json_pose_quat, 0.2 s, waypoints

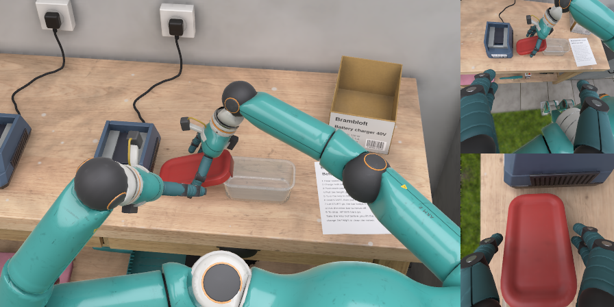R 473 334 928, -5 43 -90, 100 4 -4, 114, tips 0 -66 145, 12 65 147, -12 65 147. L 208 350 1178, 63 -15 -76, -11 -99 10, 126, tips 0 75 145, 12 -74 147, -12 -74 147. Camera -511 143 2047, 68 8 -73, 10 -99 -1
{"right": {"position": [0.473, 0.334, 0.928], "rotation": [0.172, -0.678, -0.701, -0.138], "gripper": 0.114, "thumb": [0.000, -0.066, 0.145], "index": [0.012, 0.065, 0.147], "middle": [-0.012, 0.065, 0.147]}, "left": {"position": [0.208, 0.350, 1.178], "rotation": [0.066, 0.938, -0.033, 0.340], "gripper": 0.126, "thumb": [0.000, 0.075, 0.145], "index": [0.012, -0.074, 0.147], "middle": [-0.012, -0.074, 0.147]}}

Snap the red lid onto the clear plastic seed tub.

{"right": {"position": [0.473, 0.333, 0.928], "gripper": 0.100, "thumb": [0.000, -0.056, 0.145], "index": [0.012, 0.056, 0.147], "middle": [-0.012, 0.056, 0.147]}, "left": {"position": [0.208, 0.349, 1.178]}}
